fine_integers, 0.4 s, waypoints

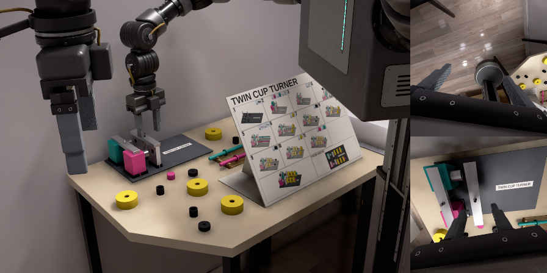R 505 -426 116, 0 0 -100, -80 -60 0, 51. L 561 332 439, 0 0 -100, 0 -100 0, 110. Camera 466 846 668, -9 -90 -42, -99 12 -4
50509,-42611,11570,-28122,13984,-29,5109,56098,33218,43876,-31415,-1,18,11000

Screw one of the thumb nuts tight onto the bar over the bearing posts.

43335,-36488,9807,-30818,6057,51,5101,56046,33269,43894,-31420,-5,7,11000
